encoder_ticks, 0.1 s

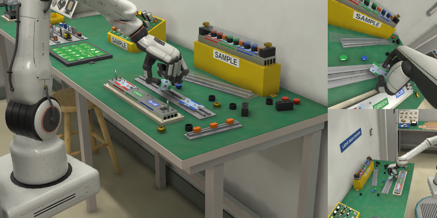R joints -16 5 114 -61 62 77, 593 30 43, 1 0 -100, 61 -79 0, 18, tips 24 39 154, 24 94 156, 9 63 94, -14 59 84, -31 57 76. Torso joints 334. Base. Camera -604 -1176 688, 64 66 -39, 71 -71 -3
1870,2109,3349,1355,2759,2919,18,24,39,154,24,94,156,9,63,94,-14,59,84,-31,57,76,334,0,0,2048

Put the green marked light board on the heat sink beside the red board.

1849,2138,3310,1336,2865,2966,16,24,40,153,24,93,155,9,62,94,-15,60,83,-30,57,76,334,0,0,2048
